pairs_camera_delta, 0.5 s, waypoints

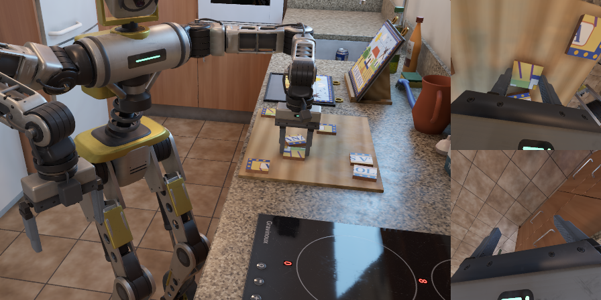R -281 143 817, -1 88 47, 72 -32 62, 110. L 183 -2 1196, -1 88 47, -98 -11 17, 55. Base. Camera 584, 1 -88 -47

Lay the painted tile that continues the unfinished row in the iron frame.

L: position x=+2 y=-28 z=+1 rotation rx=-0.2 ry=+2.1 rz=+1.3 grip=-6
